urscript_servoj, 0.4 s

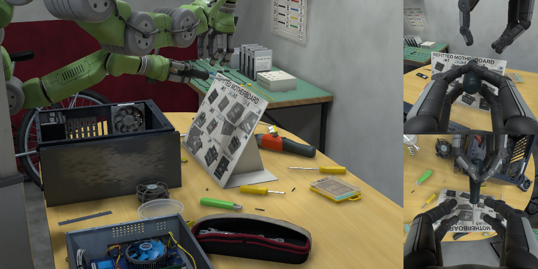R joints -21 53 21 42 128 160 51, 606 80 395, -13 26 -96, 6 97 25, 49, tips 19 -33 147, 18 32 146, -18 33 147, -18 -33 147. L joints -22 -39 40 111 136 52 -77, 535 112 351, 96 0 -30, -1 -100 -4, 0, tips 21 6 144, 18 -6 145, -18 -3 144, -18 6 146. Torso joints 806. Base. Camera -385 -1315 759, 53 78 -34, 82 -57 -2
servoj([-0.3639, 0.9299, 0.3692, 0.7394, 2.2339, 2.7944, 0.8912]) # right
rq_move(156) # right
set_thumb([0.019, -0.033, 0.147]) # right
set_index([0.018, 0.032, 0.146]) # right
set_middle([-0.018, 0.033, 0.147]) # right
set_ring([-0.018, -0.033, 0.147]) # right
servoj([-0.3833, -0.6737, 0.6907, 1.9408, 2.3737, 0.9081, -1.3379]) # left
rq_move(255) # left
set_thumb([0.021, 0.006, 0.144]) # left
set_index([0.018, -0.006, 0.145]) # left
set_middle([-0.018, -0.003, 0.144]) # left
set_ring([-0.018, 0.006, 0.146]) # left
set_torso([0.806])
set_base([0.000, 0.000, 0.0000])

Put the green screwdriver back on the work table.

servoj([-0.3643, 0.9230, 0.3801, 0.7387, 2.2274, 2.8017, 0.8860]) # right
set_index([0.018, 0.033, 0.146]) # right
servoj([-0.4170, -0.5957, 0.5627, 1.8626, 2.1615, 0.6517, -1.2011]) # left
set_thumb([0.018, -0.014, 0.132]) # left
set_index([0.018, 0.028, 0.122]) # left
set_middle([-0.018, 0.026, 0.123]) # left
set_ring([-0.018, -0.028, 0.122]) # left
set_base([0.000, 0.000, -0.0002])
